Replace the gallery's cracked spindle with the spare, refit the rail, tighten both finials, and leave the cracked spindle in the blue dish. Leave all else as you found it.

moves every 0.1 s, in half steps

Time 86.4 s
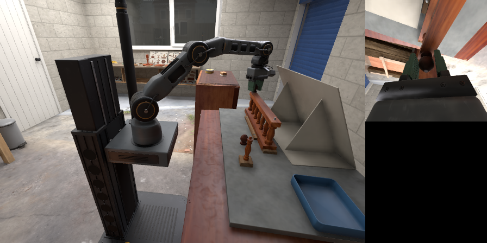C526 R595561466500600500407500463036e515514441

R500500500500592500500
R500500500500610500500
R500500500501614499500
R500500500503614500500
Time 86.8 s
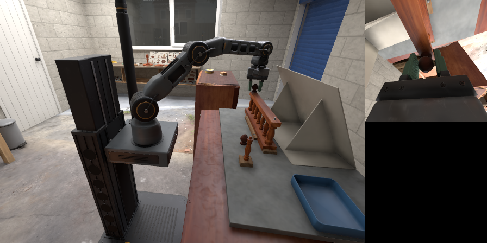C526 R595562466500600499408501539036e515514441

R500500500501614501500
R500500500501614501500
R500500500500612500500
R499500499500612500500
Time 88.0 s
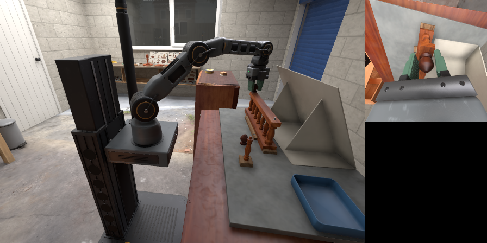C526 R595562466500600500599500512036e515514441

R500500500501606501464
R500500500500564500500
R500500500500522500500
hold
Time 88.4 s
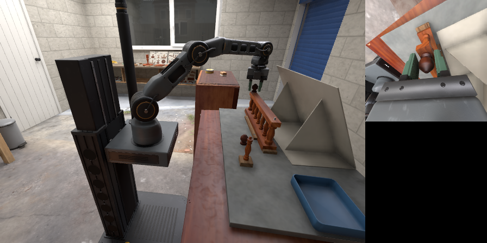C526 R595562467500600500592500462036e515514441

hold
hold
R500500500500492500500
R500500500499450499500
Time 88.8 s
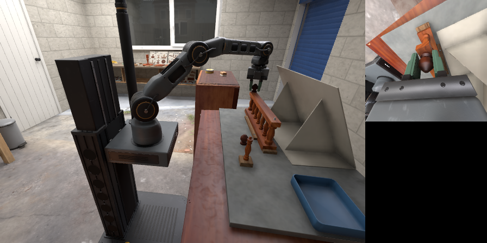C526 R595561466500600500593501464029e515514441

R500500500499408499500
R500500500499390499500
R500500500499388499500
R501500499499388499500
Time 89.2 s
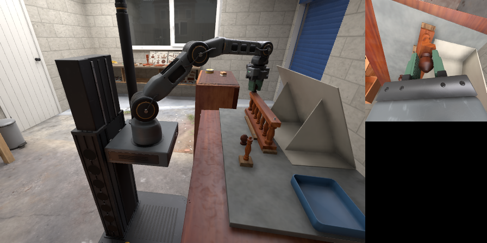C526 R595561466499600500592500540029e515514441

R501500499499386499500
R500500500499386499500
R500500500499386499500
R500500500500386500500
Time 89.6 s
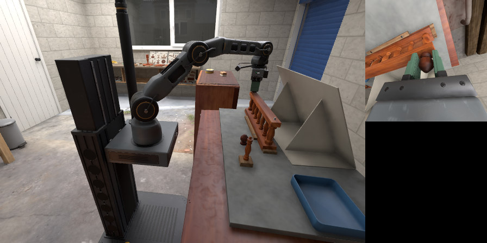C526 R595561466500600500528500596029e515514441

R500500500500386500500
R500500500499388499500
R501500501499386499500
R501500501499386499500
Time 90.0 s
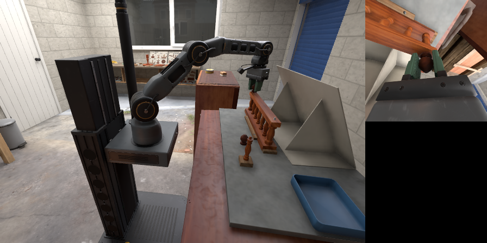C526 R595561466500600500445500583029e515514441

R501500501499386499500
R501500501499386499500
R501500501497386497500
R501500501497388497500
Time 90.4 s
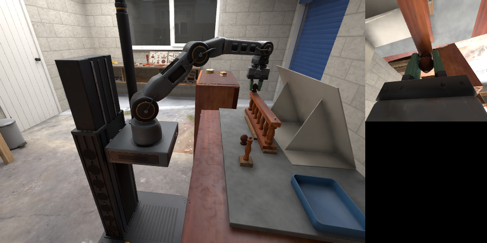C526 R595561466499600500401499511029e515514441

R501500501499394499510
R501500501500434497507
R501500501500478497500
hold
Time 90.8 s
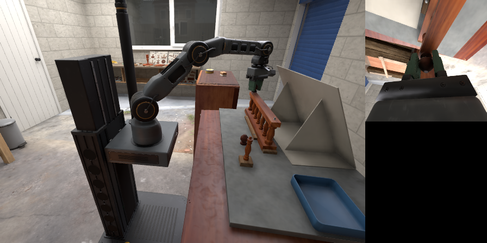C526 R595561466500600500408500461031e515514441

R500500500
hold
hold
hold
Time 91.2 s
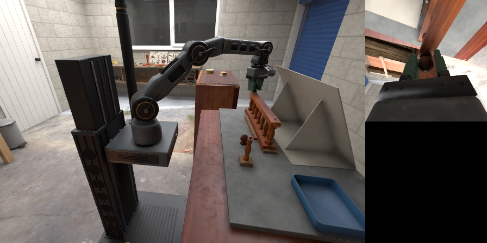C526 R595561466500600500408500461036e515513441

R500500500500548500500
R500500500501598501500
R500500500501612501500
R500500500500612500500
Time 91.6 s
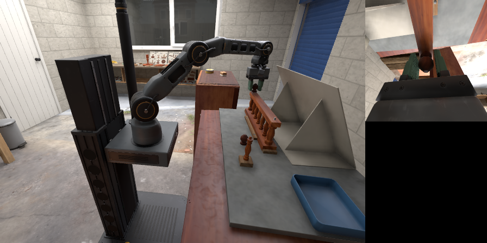C526 R595561466500600500402500518036e515514441

R500500500500614500500
R500500500503614500500
R500500500503614500500
R500498500500614500500
